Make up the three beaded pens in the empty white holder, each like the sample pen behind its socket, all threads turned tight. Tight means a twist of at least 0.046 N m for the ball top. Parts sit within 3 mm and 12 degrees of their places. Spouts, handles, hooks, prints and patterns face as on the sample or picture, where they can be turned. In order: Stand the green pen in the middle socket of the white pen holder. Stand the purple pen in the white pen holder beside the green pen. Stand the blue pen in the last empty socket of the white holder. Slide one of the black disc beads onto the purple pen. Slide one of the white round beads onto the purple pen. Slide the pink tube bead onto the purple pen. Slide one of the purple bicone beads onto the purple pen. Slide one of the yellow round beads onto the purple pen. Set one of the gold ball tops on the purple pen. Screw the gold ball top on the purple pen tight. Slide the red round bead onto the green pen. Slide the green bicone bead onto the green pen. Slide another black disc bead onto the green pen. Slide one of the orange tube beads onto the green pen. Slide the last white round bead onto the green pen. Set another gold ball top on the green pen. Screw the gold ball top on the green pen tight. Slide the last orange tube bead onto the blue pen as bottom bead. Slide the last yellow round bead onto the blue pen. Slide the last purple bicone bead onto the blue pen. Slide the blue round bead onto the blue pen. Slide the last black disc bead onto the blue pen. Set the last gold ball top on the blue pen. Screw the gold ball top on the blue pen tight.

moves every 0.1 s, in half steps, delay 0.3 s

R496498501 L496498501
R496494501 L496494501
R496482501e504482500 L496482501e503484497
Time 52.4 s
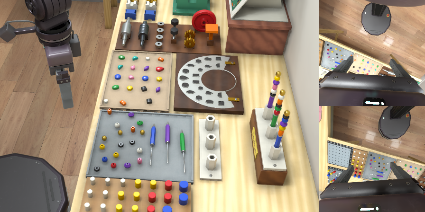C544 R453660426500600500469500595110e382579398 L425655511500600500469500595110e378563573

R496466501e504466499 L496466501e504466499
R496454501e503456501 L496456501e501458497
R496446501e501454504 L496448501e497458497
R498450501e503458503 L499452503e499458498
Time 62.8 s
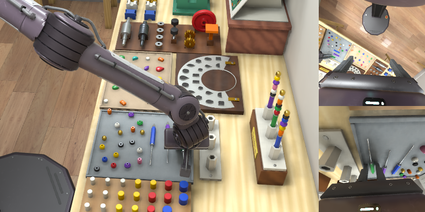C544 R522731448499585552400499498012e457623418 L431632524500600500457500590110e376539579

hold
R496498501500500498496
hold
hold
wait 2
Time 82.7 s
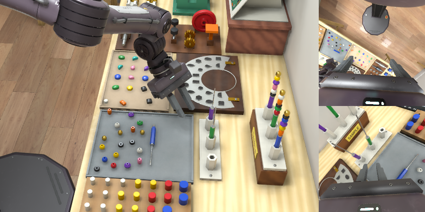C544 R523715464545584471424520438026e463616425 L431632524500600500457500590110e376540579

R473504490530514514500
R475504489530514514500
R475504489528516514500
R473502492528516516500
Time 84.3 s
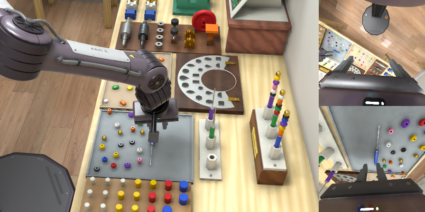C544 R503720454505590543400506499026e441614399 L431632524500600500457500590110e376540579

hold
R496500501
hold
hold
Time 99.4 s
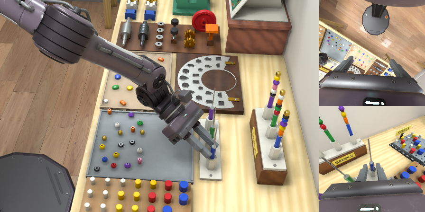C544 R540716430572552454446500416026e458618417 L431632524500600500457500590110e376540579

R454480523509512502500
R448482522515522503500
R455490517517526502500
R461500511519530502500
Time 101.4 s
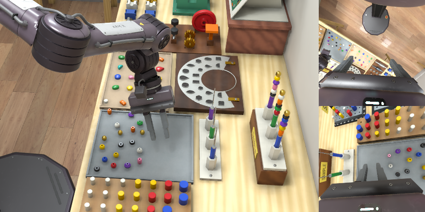C544 R505717443520589459403524504026e456622416 L431632524500600500457500590110e376540579

R468502514521528503500
R468502514521530503500
R468504514521530503500
R470506513521528501500
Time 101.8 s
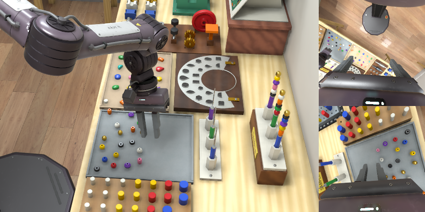C544 R498718445510595470407519530026e453621411 L431632524500600500457500590110e376540579

R470506513521528501500
R470508513521530501500
R473510515521528501500
R475514514519526502500
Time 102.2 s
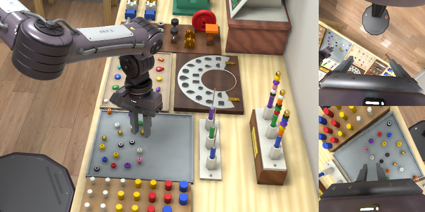C544 R492720448503599485416511553026e448619406 L431632524500600500457500590110e376540579

R479520509515520503500
R487520505509512502500
R492512502
hold
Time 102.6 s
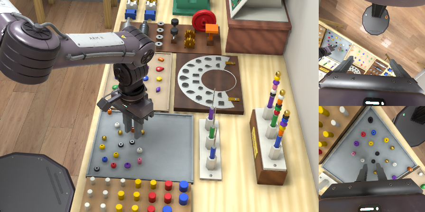C544 R487724451500600498428501569026e444618402 L431632524500600500457500590110e376540579

hold
hold
hold
R499512502
R499524502
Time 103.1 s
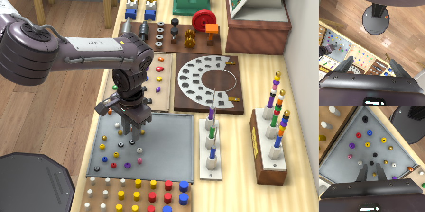C544 R486725451500600500429500571026e444619402 L431632524500600500457500590110e376540579

R498528500501500498500
R500524500
R498514500500500500500
hold
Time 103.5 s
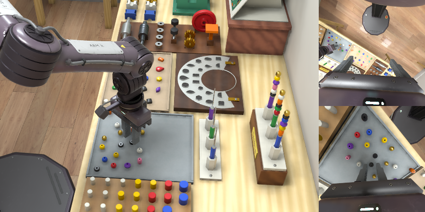C544 R486730451500600500429500571026e445620403 L431632524500600500457500590110e376540579

hold
R498498500500500500484
hold
hold
hold
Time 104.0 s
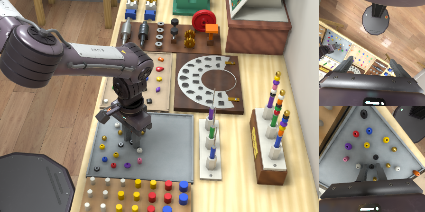C544 R486732451500600500429500571026e445621404 L431632524500600500457500590110e376540579

hold
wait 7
R496480501
R500460502
R514436507
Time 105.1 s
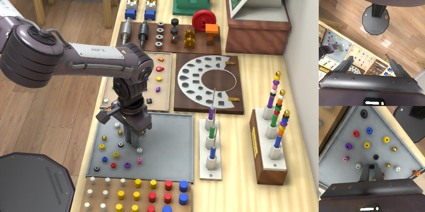C544 R486732451500600500429500571014e445621404 L431632524500600500457500590110e376540579

R529422512
R554424518
R571434524
R578438527
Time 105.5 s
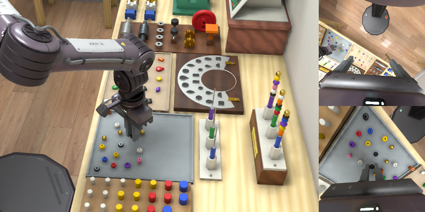C544 R490719452500600500429500571014e445618403 L431632524500600500457500590110e376540579

R578438527e546494549
R578438527e550480556
R576438526e551466562
R576438526e549460569
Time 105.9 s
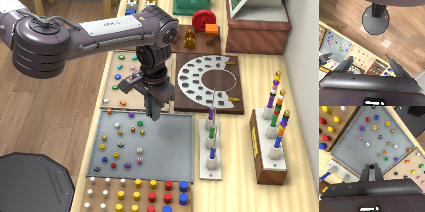C544 R505707457500600501429499571014e453618411 L431632524500600500457500590110e376540579

R578440525e547452577
R582456524e546456594
R585468519e542464611
R567480513e531480606
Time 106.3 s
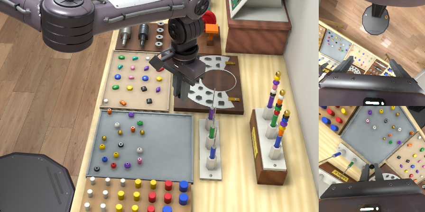C544 R523693462500600501429499571014e464609426 L431632524500600500457500590110e377539579

R547490508e522496587
R521496501e512502553
hold
hold
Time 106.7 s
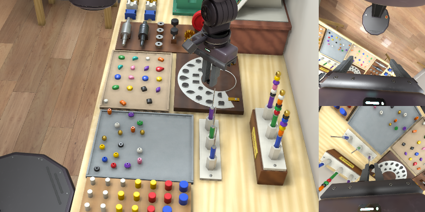C544 R541688466500600500429500570014e471604447 L431632524500600500457500590110e376540579

hold
hold
hold
hold
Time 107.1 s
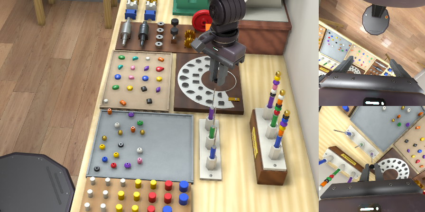C544 R542687466500600500429500571014e471603448 L431632523500600500457500590110e376540579

hold
hold
hold
hold
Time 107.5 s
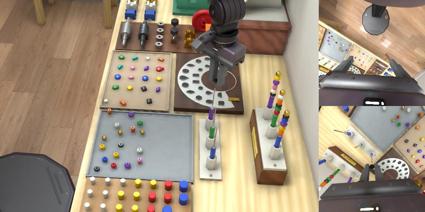C544 R542688466500600500429500571014e471603448 L431632524500600500457500590110e376540579

R494496499
hold
hold
hold
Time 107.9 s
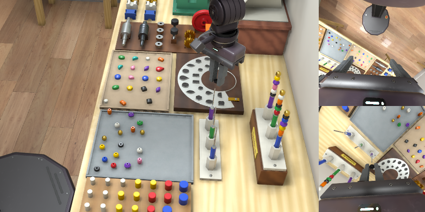C544 R542687466500600500429500571014e471603448 L431632524500600500457500590110e376540579

R492510500
R489520498
R491520498
R494516499
R494514501
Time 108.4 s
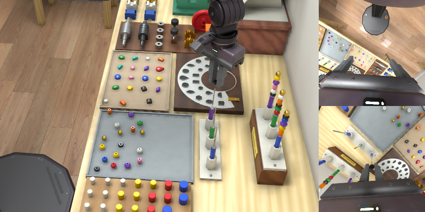C544 R541691466500600500429500571014e471604447 L431632524500600500457500590110e376540579

R494516501
R494522501
R494532501
R496540499
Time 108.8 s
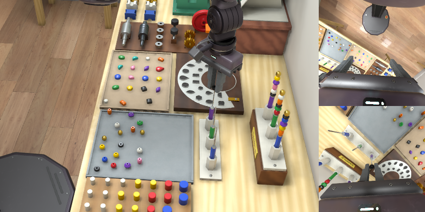C544 R541694466500600500429500571014e471606447 L431632524500600500457500590110e376540579

R496542499
R494540499e498520519
R494536501
R494526501
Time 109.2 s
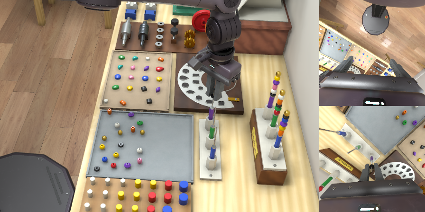C544 R542703466500600500429500571014e471611450 L431632524500600500457500590110e376540579

R494518499
R494508499
hold
hold
